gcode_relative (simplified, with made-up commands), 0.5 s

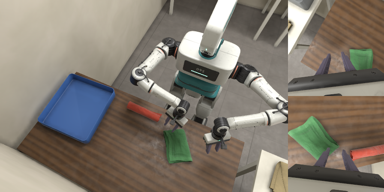R 431 -42 96, 16 -15 -98, -30 -95 9, 52. L 479 238 164, 18 15 -97, 63 -78 0, 45. Base. Camera 917 47 1371, -42 -23 -87, -45 89 -2

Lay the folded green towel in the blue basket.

T1 G91 G1 X-8.6 Y18.0 Z-3.1 A7.7 B1.5 C-17.8 S52.3
T2 G91 G1 X-47.1 Y52.2 Z9.5 A0.9 B-1.3 C4.1 S44.6
